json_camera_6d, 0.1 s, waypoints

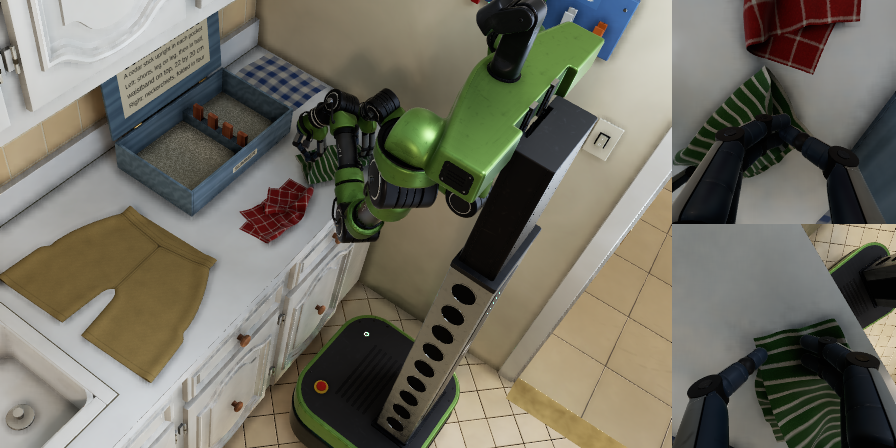R 73 -238 2187, -14 65 75, 37 74 -57, 36, tips 0 -27 146, 12 26 147, -12 26 146. L -81 -200 2083, -13 64 76, -94 -32 11, 0, tips 0 3 141, 12 -2 143, -12 -6 144. Base. Camera 1539, 15 -62 -77
{"right": {"position": [0.073, -0.238, 2.187], "rotation": [0.920, -0.195, 0.340, 0.366, 0.736, -0.569], "gripper": 0.036, "thumb": [0.000, -0.027, 0.146], "index": [0.012, 0.026, 0.147], "middle": [-0.012, 0.026, 0.146]}, "left": {"position": [-0.081, -0.200, 2.083], "rotation": [-0.312, 0.702, -0.640, -0.941, -0.321, 0.107], "gripper": 0.000, "thumb": [0.000, 0.003, 0.141], "index": [0.012, -0.002, 0.143], "middle": [-0.012, -0.006, 0.144]}, "base": [0.000, 0.000, 0.000]}

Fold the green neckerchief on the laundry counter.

{"right": {"position": [0.072, -0.234, 2.192], "rotation": [0.920, -0.193, 0.342, 0.365, 0.738, -0.567], "gripper": 0.036, "thumb": [0.000, -0.027, 0.146], "index": [0.012, 0.026, 0.147], "middle": [-0.012, 0.026, 0.146]}, "left": {"position": [-0.082, -0.200, 2.084], "rotation": [-0.311, 0.701, -0.641, -0.942, -0.318, 0.108], "gripper": 0.000, "thumb": [0.000, -0.009, 0.134], "index": [0.012, 0.007, 0.138], "middle": [-0.012, 0.007, 0.138]}, "base": [0.000, 0.000, 0.000]}
